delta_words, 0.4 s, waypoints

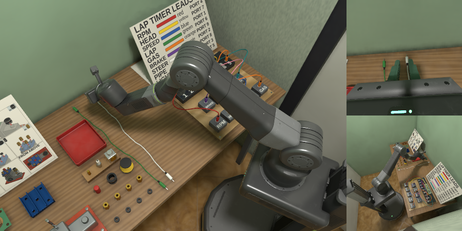R -319 933 748, -51 65 56, 74 0 68, 20. Base. Camera 1042, 1 83 56, 100 -1 0

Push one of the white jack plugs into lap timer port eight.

R left 18 down 58 away 30 tipaway 0 B500500500
